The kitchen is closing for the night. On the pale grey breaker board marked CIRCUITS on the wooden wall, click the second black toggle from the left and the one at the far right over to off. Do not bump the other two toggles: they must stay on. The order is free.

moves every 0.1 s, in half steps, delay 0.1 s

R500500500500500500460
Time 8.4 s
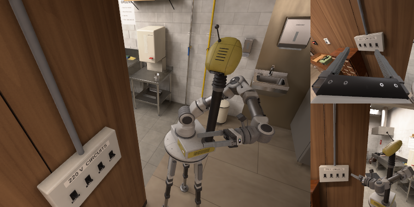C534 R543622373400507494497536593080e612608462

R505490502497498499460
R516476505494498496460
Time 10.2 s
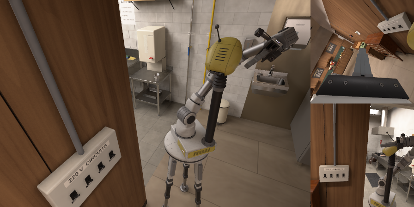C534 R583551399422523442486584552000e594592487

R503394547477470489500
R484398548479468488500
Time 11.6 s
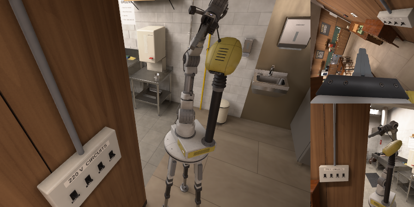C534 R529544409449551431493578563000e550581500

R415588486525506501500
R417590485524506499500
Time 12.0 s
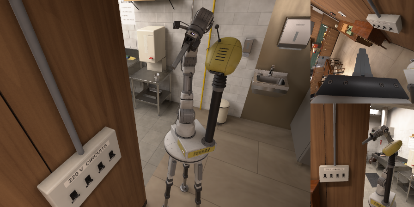C534 R515559407447561441496567574000e548582503

R428596480522506500500
R429598479523506502500
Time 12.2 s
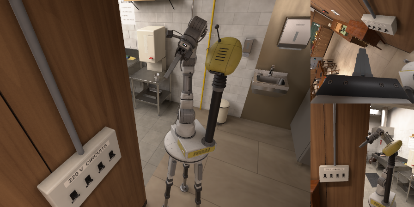C534 R505572404445566449498560580000e547582503

R431600478523506502500
R432602480523506502500
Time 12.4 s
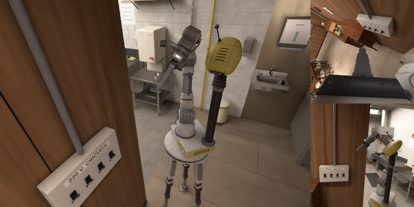C534 R500579402444569454498554584000e547582503

R434600479522506505500
R436600478522506505500
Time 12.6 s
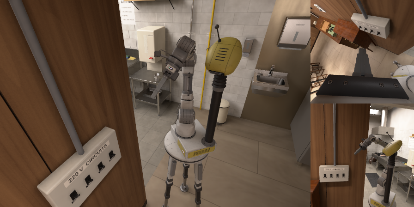C534 R491592400442573463500546589000e547581499

R438602477522506505500
R437604480522506505500
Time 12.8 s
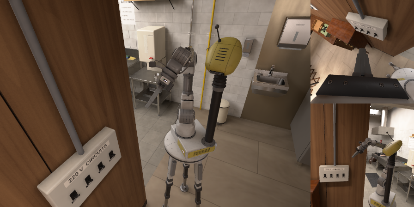C534 R487600398441574468501541591000e547580497

R437604482522504505500
R438602484522504505500
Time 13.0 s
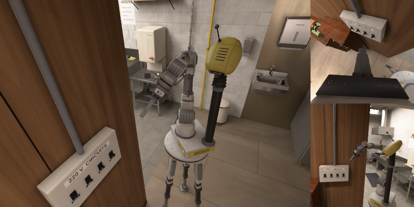C534 R480610396439575475502533594000e547579492

R437600484521504505500
R435604485521504505500
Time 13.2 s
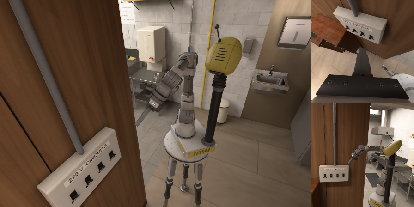C534 R474621394438576482503525597000e546578486

R436602487520502504500
R435600490521502505500
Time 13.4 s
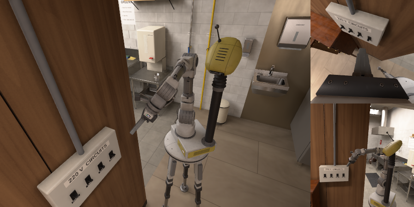C534 R466634392436576490504517598000e544577475

R434596492519502506500
R433594495518502505500
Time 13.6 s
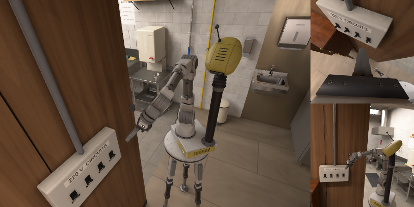C534 R459643392434575496505510599000e541577467

R438580497515500504500
R449564501513500505500
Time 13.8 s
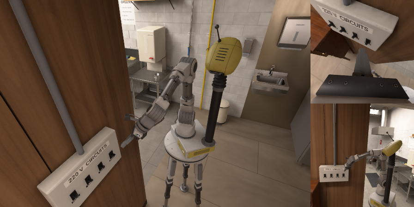C534 R452652391433575500505504600000e539578459

R467542501508500503500
R483524502504500503500
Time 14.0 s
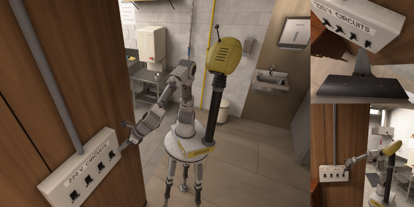C534 R449657391433574503505501600000e537579455

R491510500
hold
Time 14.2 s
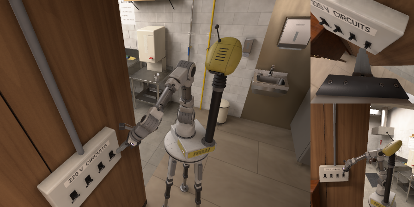C534 R448658391432573503505500600000e536579454

R500500500
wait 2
R484508508
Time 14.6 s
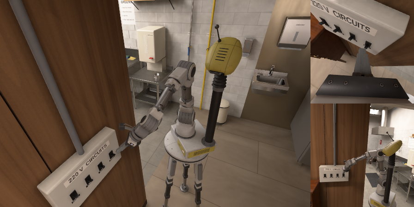C534 R448658391432573503505501600000e536579454

R468518516
R460528522
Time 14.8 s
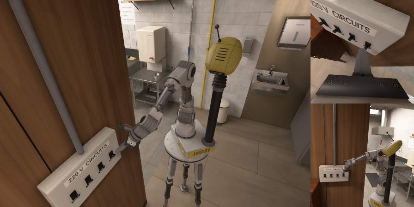C534 R445660393432573503505500600000e535579453

R465532519
R478534513
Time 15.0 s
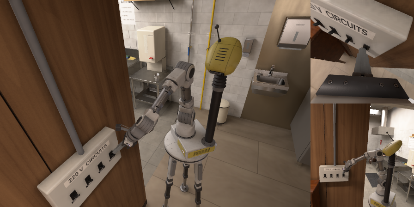C534 R442662394432573503505500600000e535580453

R486538507
R495536503
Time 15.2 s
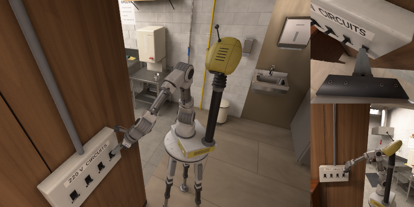C534 R439667396432573503505500600000e533580450

R498530501
R502522499
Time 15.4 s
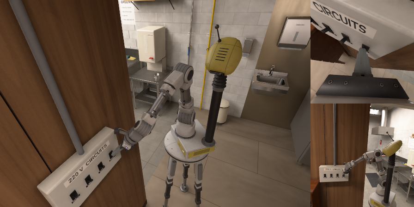C534 R439670396432573503505500600000e532581449

R504510494
R509494473
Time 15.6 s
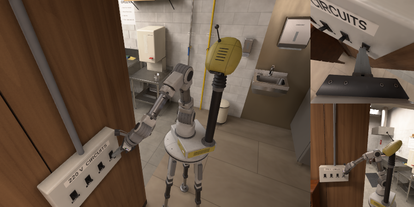C534 R439671396432573503505500600000e532581448

R510482448501500502500e505508473
R501472421e499516453
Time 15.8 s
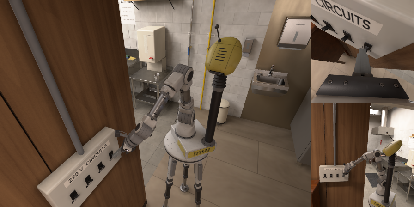C534 R440670391432573503505500600000e532582446

R489464405502500504500
R470464403500500504500
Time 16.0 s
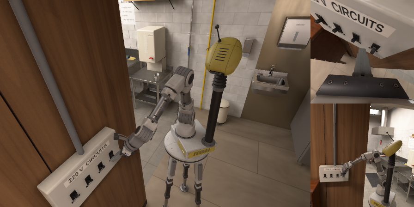C534 R440666381431572504505500600000e532584440

R455470409500500504500
R437480417501500506500
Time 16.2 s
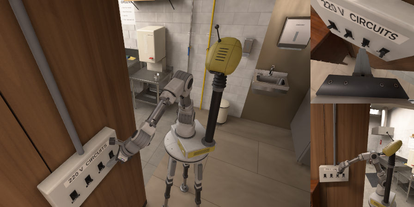C534 R437664374430572504505500600000e530586437

R431492427501498506500
R434504448498498505500
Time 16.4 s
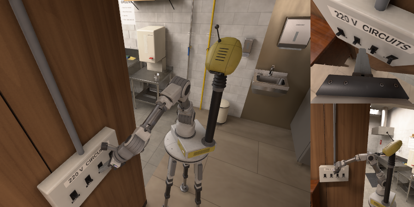C534 R429662364429570504505499600000e524592426

R446514467
R466526486
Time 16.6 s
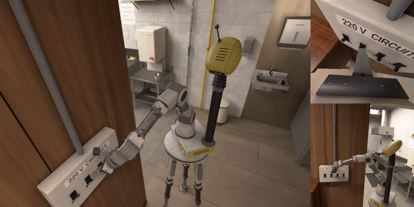C534 R423663361428569504505500600000e520596423

R482534495
R496534500
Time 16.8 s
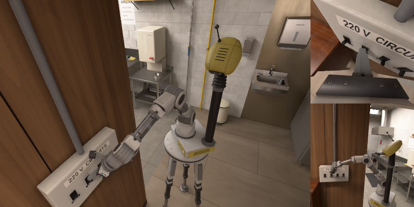C534 R421667360428569503505500600000e519598421

R499530503
R501522502
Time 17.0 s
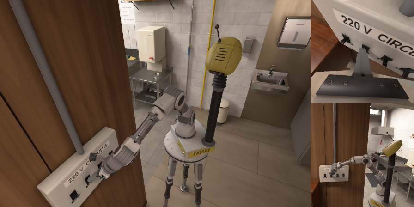C534 R421670360428569503505500600000e519598420

hold
hold
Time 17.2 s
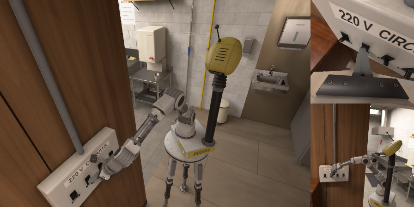C534 R421671360428569503505500600000e519599420

hold
hold
R514492493
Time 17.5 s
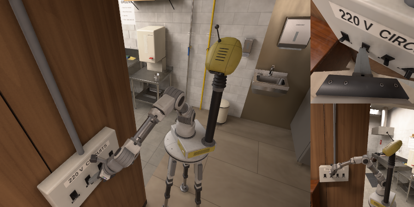C534 R421671360428569503505500600000e519599420

R534484488500500500540
R559474484500500500540
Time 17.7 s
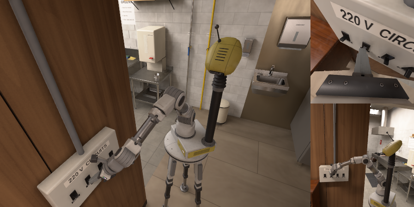C534 R424669359428569503504500600000e520598420

R574466488500500500540
R581460493500500500540
